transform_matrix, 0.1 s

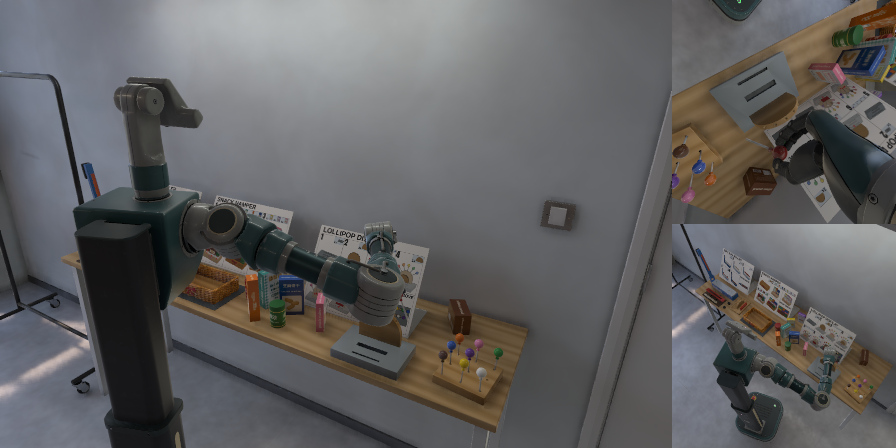R 382 -529 218, 29 -68 -68, 23 73 -64, 17, tips 14 30 124, 24 62 125, 6 62 125, -10 43 56, -22 42 51. Base. Camera -792 -550 884, 92 16 -36, 17 -98 1
matrix: -0.930 0.230 0.286 0.382 -0.027 0.734 -0.679 -0.529 -0.366 -0.639 -0.676 0.218; gripper: 0.017; thumb: 0.014 0.030 0.124; index: 0.024 0.062 0.125; middle: 0.006 0.062 0.125; ring: -0.010 0.043 0.056; little: -0.022 0.042 0.051
base: 0.000 0.000 0.000

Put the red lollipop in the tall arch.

matrix: -0.940 0.071 0.333 0.399 -0.173 0.742 -0.647 -0.490 -0.293 -0.666 -0.686 0.218; gripper: 0.002; thumb: 0.015 0.045 0.120; index: 0.023 0.056 0.123; middle: 0.006 0.054 0.122
